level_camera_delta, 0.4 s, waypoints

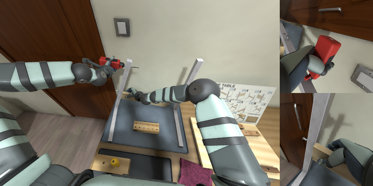R -99 523 452, -75 65 11, 4 -12 99, 28, tips 13 18 105, 17 59 105, 3 57 106, -11 59 102. L -148 271 507, 33 -34 88, 20 -89 -42, 9, tips 18 -27 101, 18 -51 104, 4 -45 101, -9 -53 101. Base. Head 6 48. Camera 699, 0 74 67, 100 0 0

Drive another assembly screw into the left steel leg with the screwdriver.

R504515500500500498485t500507500i500492500m500490500r500494500 L499499496500500500491t504464482i497533483m500503499r501506498
